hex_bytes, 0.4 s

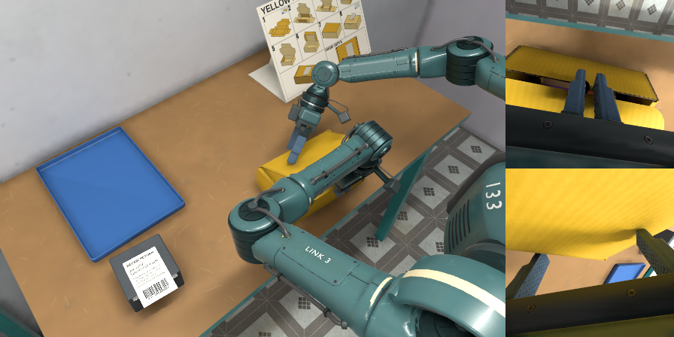R 96 775 678, -37 79 -48, -6 -54 -84, 110. L 208 776 561, -9 98 16, -83 2 -56, 12. Base. Camera 879, 0 78 63, 100 1 0

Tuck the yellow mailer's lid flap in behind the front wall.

8008008008008008000036ED8038908017707FAE41800800800
